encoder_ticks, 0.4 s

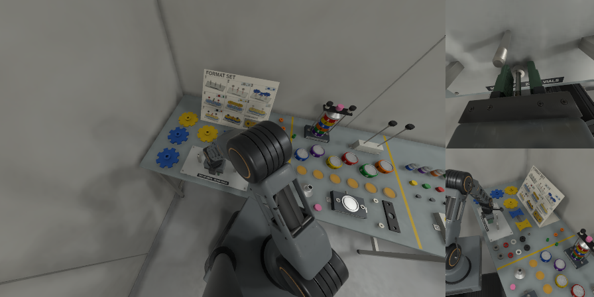R joints -67 45 107 0 28 50, 229 401 878, -1 0 -100, 28 -96 0, 29. Torso joints 588. Base. Camera -3 204 1600, 43 28 -86, 55 -84 0
1285,2561,3266,2053,2368,2622,29,588,0,0,2048

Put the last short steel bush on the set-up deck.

1286,2525,3276,2052,2395,2622,29,588,0,0,2048
